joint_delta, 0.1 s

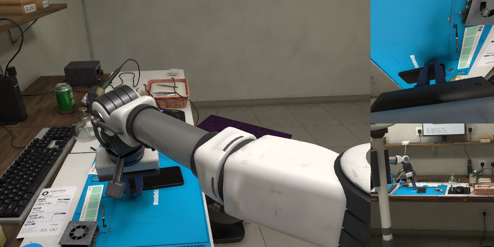R joints 62 87 93 46 80 71 -147, 256 -729 27, -23 -19 -96, 67 -75 -1, 12. Torso joints 476. Camera 601 -378 432, -75 -48 -46, -53 85 -2

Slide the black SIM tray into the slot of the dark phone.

R503499500494500500504497
